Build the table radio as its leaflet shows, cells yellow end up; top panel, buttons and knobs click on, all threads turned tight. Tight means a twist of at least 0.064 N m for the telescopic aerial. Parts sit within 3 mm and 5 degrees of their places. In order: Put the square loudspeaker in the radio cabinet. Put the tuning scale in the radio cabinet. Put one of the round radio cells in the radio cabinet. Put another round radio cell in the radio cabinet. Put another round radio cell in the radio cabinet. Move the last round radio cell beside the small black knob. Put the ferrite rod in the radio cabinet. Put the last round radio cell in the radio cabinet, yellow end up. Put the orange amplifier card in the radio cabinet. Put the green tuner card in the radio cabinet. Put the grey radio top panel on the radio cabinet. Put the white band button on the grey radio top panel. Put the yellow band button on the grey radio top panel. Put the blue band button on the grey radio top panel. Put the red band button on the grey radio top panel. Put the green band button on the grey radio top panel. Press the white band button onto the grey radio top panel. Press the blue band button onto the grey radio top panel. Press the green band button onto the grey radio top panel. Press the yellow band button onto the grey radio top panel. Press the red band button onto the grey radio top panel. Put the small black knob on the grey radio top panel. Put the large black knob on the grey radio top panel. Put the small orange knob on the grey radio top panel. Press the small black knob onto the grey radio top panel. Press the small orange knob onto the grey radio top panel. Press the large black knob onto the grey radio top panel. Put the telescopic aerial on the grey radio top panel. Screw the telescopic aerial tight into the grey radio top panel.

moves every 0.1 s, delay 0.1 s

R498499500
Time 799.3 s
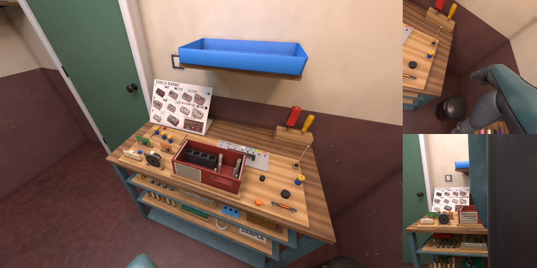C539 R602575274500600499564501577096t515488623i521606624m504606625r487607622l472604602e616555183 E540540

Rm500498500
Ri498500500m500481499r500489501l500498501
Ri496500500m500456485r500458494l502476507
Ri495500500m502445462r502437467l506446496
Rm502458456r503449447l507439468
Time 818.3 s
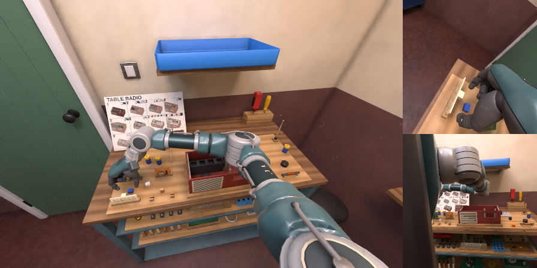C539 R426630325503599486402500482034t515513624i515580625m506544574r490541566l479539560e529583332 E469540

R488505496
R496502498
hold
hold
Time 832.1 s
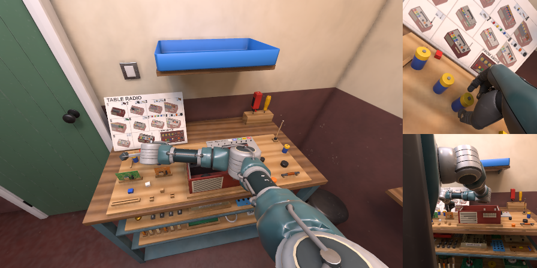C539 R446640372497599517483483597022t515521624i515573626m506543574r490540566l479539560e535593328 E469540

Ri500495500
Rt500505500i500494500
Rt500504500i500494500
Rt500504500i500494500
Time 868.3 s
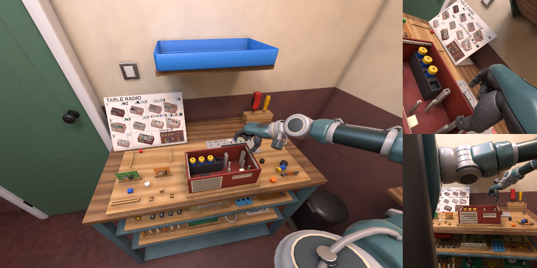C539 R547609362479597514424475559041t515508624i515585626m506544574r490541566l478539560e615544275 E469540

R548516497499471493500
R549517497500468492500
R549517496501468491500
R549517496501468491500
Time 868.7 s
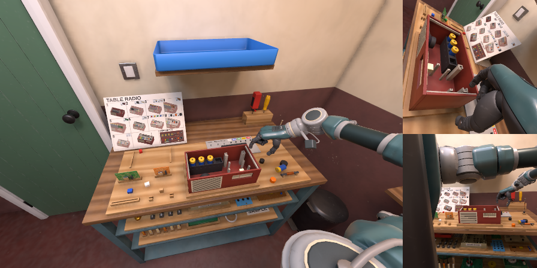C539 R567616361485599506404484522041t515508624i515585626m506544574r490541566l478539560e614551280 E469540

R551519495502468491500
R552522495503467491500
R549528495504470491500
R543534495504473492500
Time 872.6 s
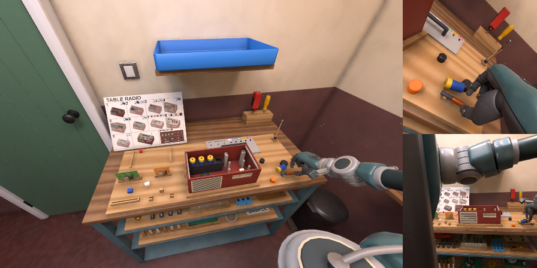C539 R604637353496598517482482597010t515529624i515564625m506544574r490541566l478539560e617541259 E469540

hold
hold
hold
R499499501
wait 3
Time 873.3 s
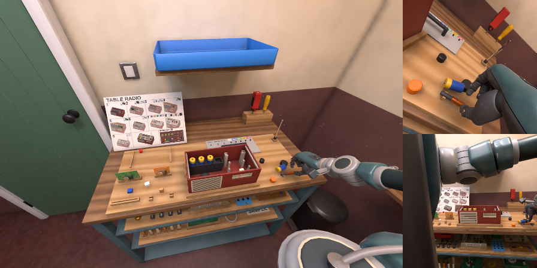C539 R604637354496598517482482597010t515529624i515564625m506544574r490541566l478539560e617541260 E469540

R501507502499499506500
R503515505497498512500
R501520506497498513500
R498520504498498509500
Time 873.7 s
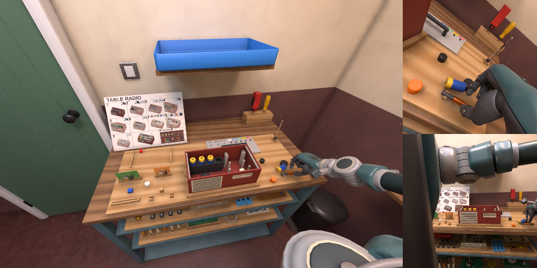C539 R605641355485598515482483597010t515529624i515564625m506544574r490541566l478539560e619554257 E469540

R496515502499499505500
R497508501
R498503500
hold
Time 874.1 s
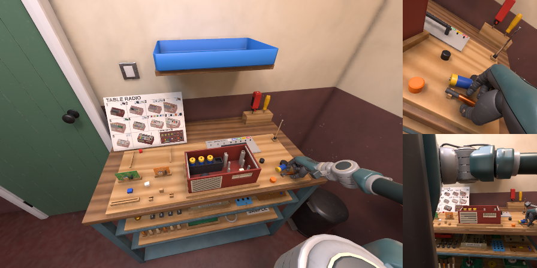C539 R604647356479597513482483597010t515529624i515564625m506544574r490541566l478539560e619560258 E469540

hold
hold
R499491499t500497500i500503500
R500481497
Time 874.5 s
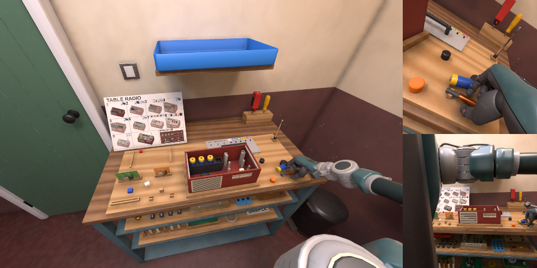C539 R604646356479597513482483597010t515529624i515565625m506544574r490541566l478539560e619559258 E469540

R502476494501501500500
R505480491
R504487492500501500500
R502494495
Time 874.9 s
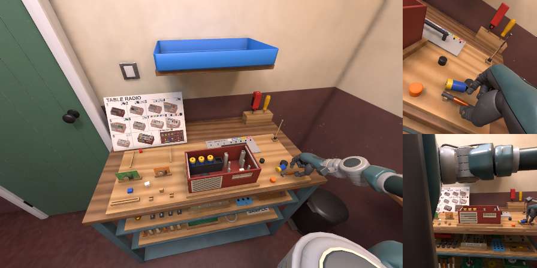C539 R605638353479597514484483597014t515527624i515567625m506544574r490541566l478539560e619554253 E469540

hold
hold
hold
R497507504t500503500i499498500
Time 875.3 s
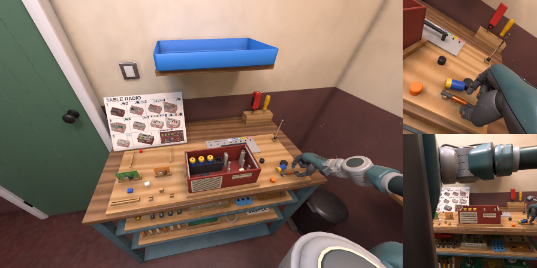C539 R606638353479597513484483597014t515527624i515567625m506544574r490541566l478539560e619554253 E469540

R495516508500499500500t501504499i500497499r500500499
R493520509500498500500t501509498i501493498m500500498r500500497l501500498
R494519506t500501500i500499500m500500501r500500499l501500500
R496513502t500503500i500497500m500500499l500500499
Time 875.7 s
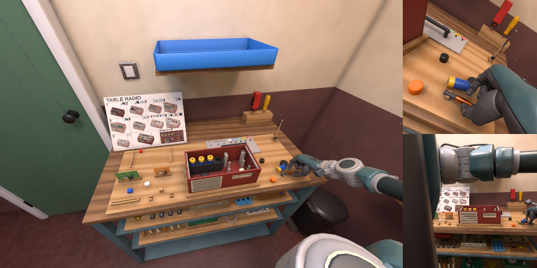C539 R604645356479597513482483597005t516533623i516562624m506544573r490540565l479539559e619559257 E469540

R497506500t500505499i500494499m500500497r500500498l500500498
Rt501509498i502490498r500500497
R499500500t500496501i500503501m500500502r500500501l500500501
R499500500t500494501i499506501m500500502r500500502
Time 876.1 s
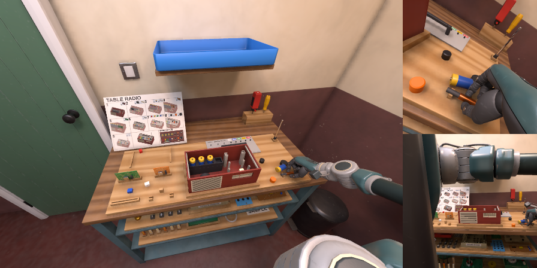C539 R603647356479597513482483597002t516534623i516559624m507543571r490540563l479539557e619561258 E469540

Rt499493501i498507501m500500502
Rt499500501i499499501m500500501r500500501
Rt499503501r500500501
Ri501494500
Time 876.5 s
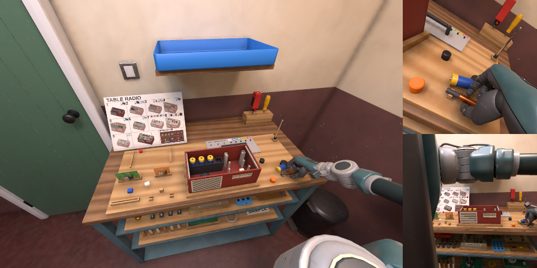C539 R603647356479597513482483597006t515532624i515563626m507543574r490540566l478539559e619561258 E469540

Rt500505500i501492500
Rt500506500i501493500
Rt500502499i500497499
Rt500506498i501494497r500500499
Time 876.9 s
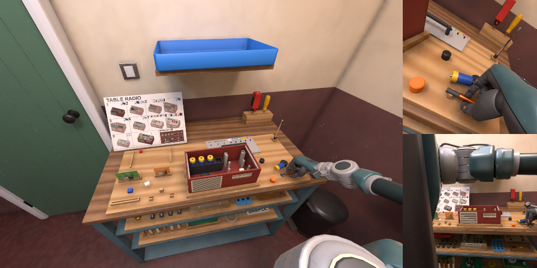C539 R603647356479597513482483597002t515534625i516558627m507543574r490540566l478539559e619561258 E469540

Rt501510496i502490495m500500497r500500497l501500498
R499498500t501513496i502488496
R498488500m500500497r500500497l501500497
R497474500502500500500t500510497i501490497m500500497r500500497
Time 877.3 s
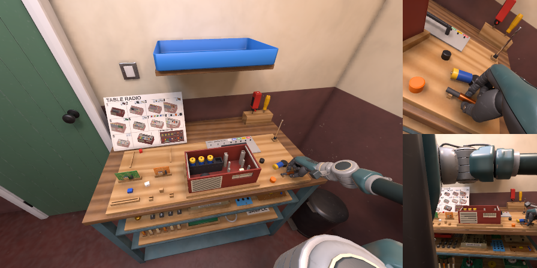C539 R603645356479597513482483597000t515535624i516558626m507544571r490540563l479539557e618559257 E469540

R494459500503500500500t500506498i501493498m500500497l500500498
R489450500504500500500t500505498i501495498m500500497r500500497l500500498
R478449503505500501500t501506498i501493498m500500497r500501498l500501498e498469493
R467455506506499501500t501508498m500500497r500501498l500501498
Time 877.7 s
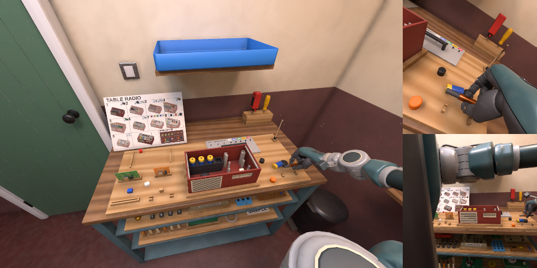C539 R599627357478596518482478596001t515534624i516558626m507544567r490540560l479540554e618547253 E469540

R457466509506499501500t501510497i501491497m500500497r500501498l500501498
R450475510506500501500t501511497l500501498
R445484511507500502500t501511497i502489496m500501498r499501498
R443489511507499502500t502512496i502489496l500501499
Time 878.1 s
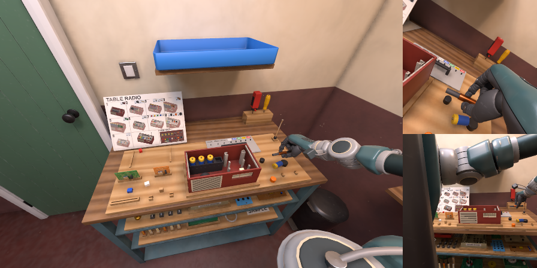C539 R580615361477594526482469593001t515535624i516557626m507544564r490541558l478541552e616534259 E469540

R444491511507499501500m500501498l500501499
R443491510507500501500r500501499
R443492510507500501500t501508498i501492497
R444496510506500501500t501507499i501493498m500500501e486496543
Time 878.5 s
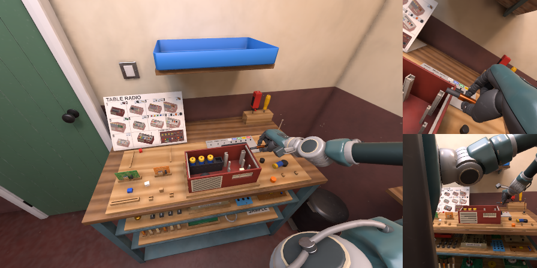C539 R557611365475590535482460590001t515535624i516558626m507545563r490542556l478542551e610525275 E469540

R448506509505500501500t501508498i501492497e490512542
R455517508505500501500t501510497i501491497e496529537
R471524505t501508497i501492497
R487523502503500501500t501505498i501495498r500500501l501499501
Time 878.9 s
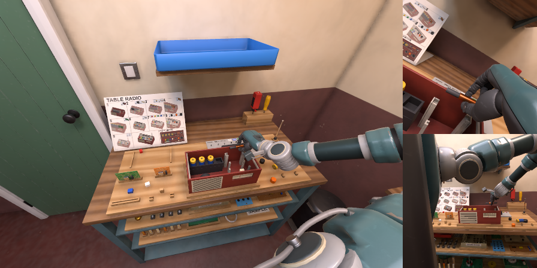C539 R540618369474588540482455587001t515535624i516558625m507545564r490543556l478542551e607535289 E469540

R496516499m500499502r500500502
R498507498r500499502l501499502
Ri501495499
R500500499
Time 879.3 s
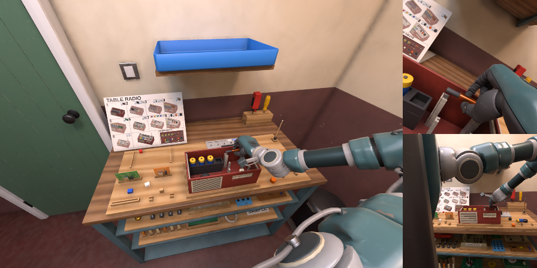C539 R538623369474587542483453587001t515535624i516558625m507544565r490542558l479541553e607540292 E469540

hold
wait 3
R499499498
hold
R499499498i500494498m500500501r500500501l500500501
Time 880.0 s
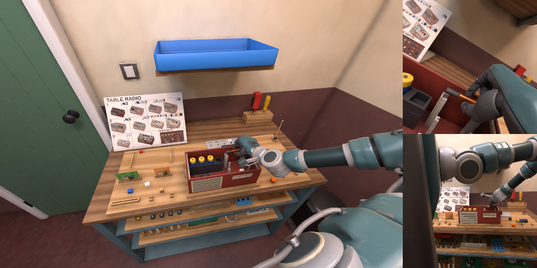C539 R538623369474587542483453587001t515535624i516558626m507544566r490542559l479541553e607540291 E469540

hold
hold
R500500497500504500500
R501502497499507501500
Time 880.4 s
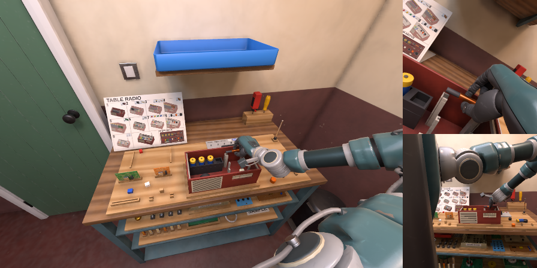C539 R539623369474587542484453587001t515535624i516558625m507544566r490542560l478541554e607540292 E469540

R500503497499506501500
R500504498
R500505499
R500506499
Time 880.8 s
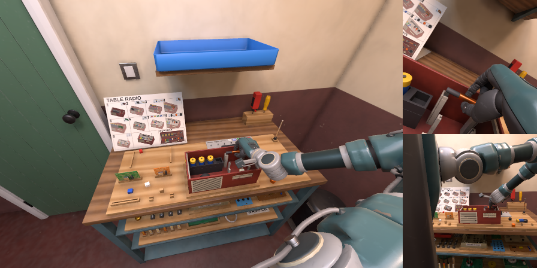C539 R539625368476587543489454588001t515535624i516558625m507544566r490542560l478541554e607541293 E469540

R499507499
R499506498
R499504499
hold
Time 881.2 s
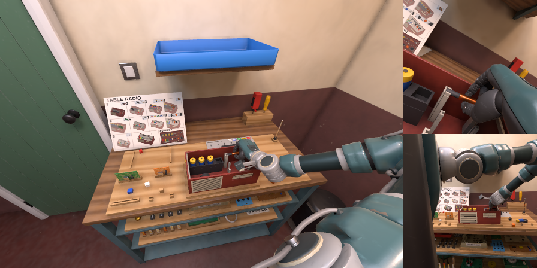C539 R539628368476587543489454588001t515535624i516558626m507544566r490542560l478541554e607544293 E469540

hold
hold
Rt501504500i501495499
Rt500501500i500498500
Rt500499500i500501500
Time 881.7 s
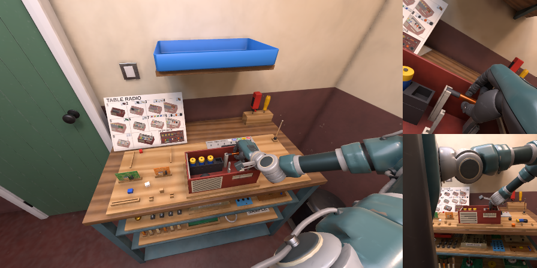C539 R539628368476587543489454588001t515535624i516558626m507544566r490542560l478541554e607544293 E469540

hold
Rt500498499i500502499
Rt500497500i499503500
Rt500494500i499507500m500500501r500500501l500500501
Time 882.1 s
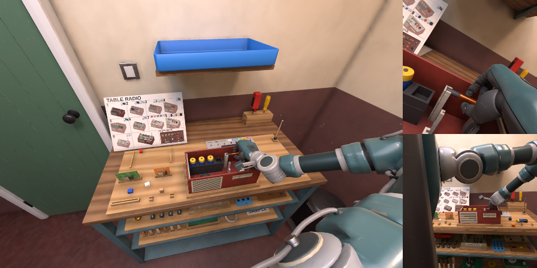C539 R539628368476587543489454588004t515533624i516560625m507544567r490542560l478541554e607544293 E469540

Rm500500502r500499503l500500502
Rr500498503
Rm499500502r500498503l500500502
R499497499t500499500i500502500m499500502r500499503
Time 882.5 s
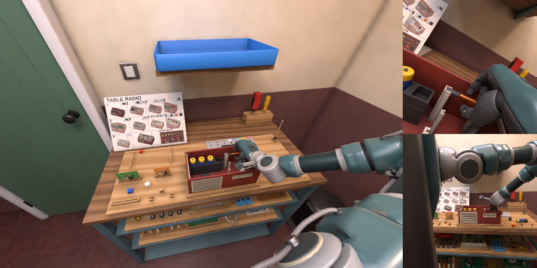C539 R539628368476587543489454588012t515528624i515566625m507544569r490540563l478541556e607544293 E469540

R500486499l500500502
R500474499m500500502
R499468498m500500502r500501501l501498503
R499467498m500500502l501498502
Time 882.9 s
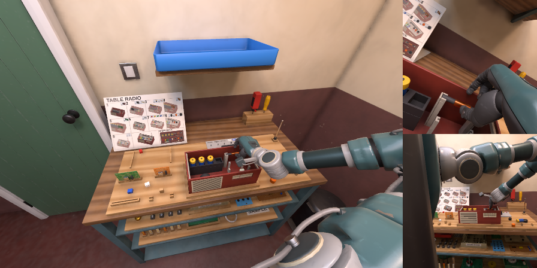C539 R539619368476587543489454588013t515527624i515567625m506544571r490540565l478540558e607537291 E469540

R500467499m500500502e495470490
R500467499501500500500m500500502e488461494
R499468499i500499500m500500502e482456497
R498467499e480456495
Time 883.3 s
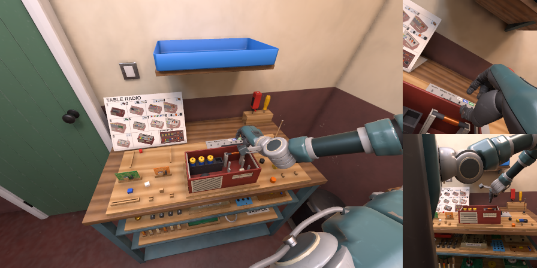C539 R539606368476587543489453588013t515527624i515567625m506544573r490540566l479539560e602521288 E469540

R498467499e480459492
R499470499e481464490
R499480499
hold
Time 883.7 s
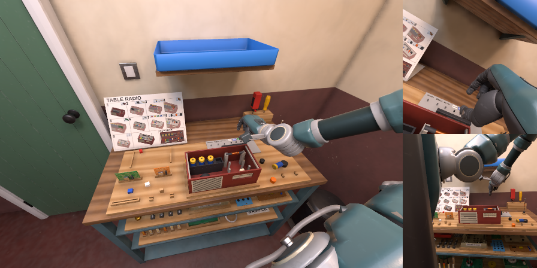C539 R539595368476587543489454588013t515527624i515567625m506544574r490540566l479539560e595507285 E469540

hold
hold
hold
hold
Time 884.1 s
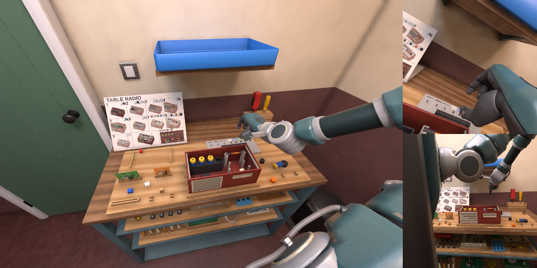C539 R539595368476587543490454588013t515527624i515567625m506544574r490540566l479539560e595506285 E469540

R498499498500499500500
R496498497499498502500
R494497496499496504500
R491495495499494506500
R487494493498492507500e511510492
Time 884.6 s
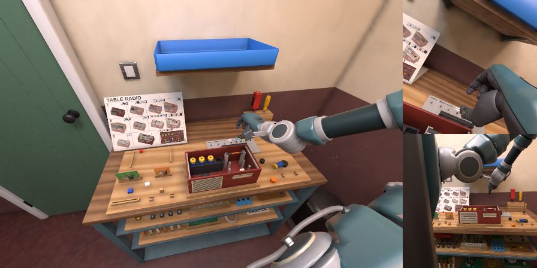C539 R536594367470586540487454588013t515527624i515567625m506544574r490540566l479539560e598509283 E469540

R484493491497491507500e512510491
R483494488496489508500e515515489
R483495485494487508500e518521488
R484496483493486507500e519524488
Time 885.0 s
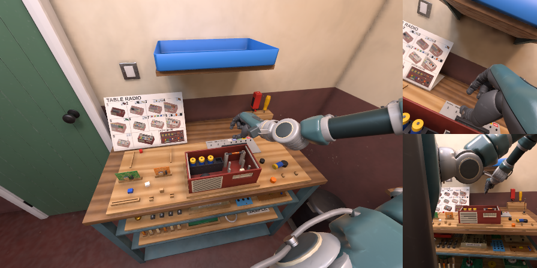C539 R530591362455584529478458588013t515527624i515567625m506544574r490540566l479539560e603513279 E469540

R484497481492486505500
R486500481492487503500
R489504481491487500500e517533493
R493507482490488497500e516534494
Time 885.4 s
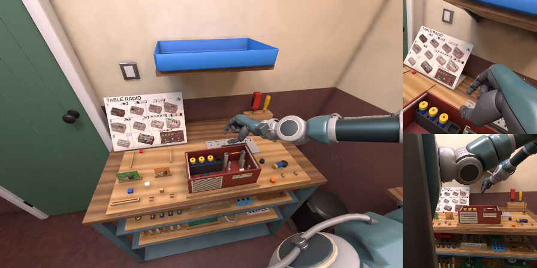C539 R524592354447584510463467587013t515527624i515567625m506544574r490540566l479539560e609524275 E469540

R498509485490490493500e513534497
R501511489491493491500e511535500
R505512494492496488500e508534504
R509512499493500486500e506532506
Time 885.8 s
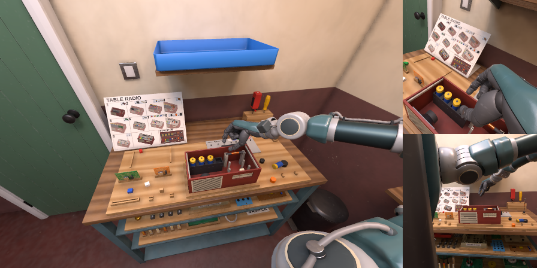C539 R525596349458590493451484586013t515527624i515567625m506544574r490540566l479539560e614537275 E469540

R513509505495503485500e503528508
R515506509497506485500e500523510
R516503512498508484500e499522512
R517500515499510485500e498520513
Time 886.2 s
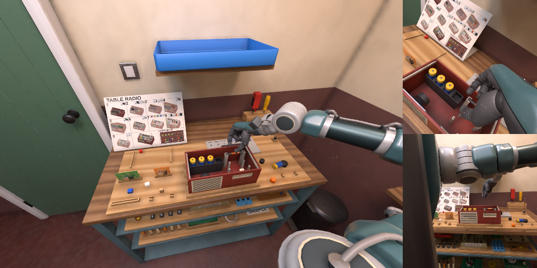C539 R532600353477597490456498590013t515527624i515567625m506544574r490540566l479539560e614548279 E469540

R518497517501512487500e497516512
R518494516503512488500e497512510
R516491514503512489500e497509510
R513490512503511491500e497506509
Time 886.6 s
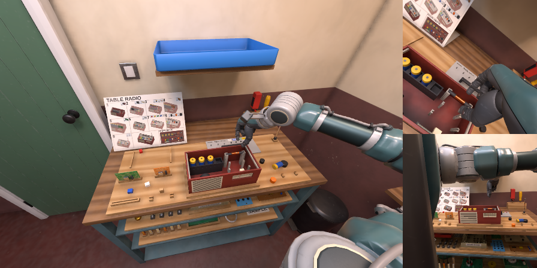C539 R540598360493600496472502596013t515527624i515567625m506544574r490540566l479539560e613553284 E469540

R510491510503509494500e497503507
R508493508503507496500e499503504
R505495504502504497500
R502497501501502498500
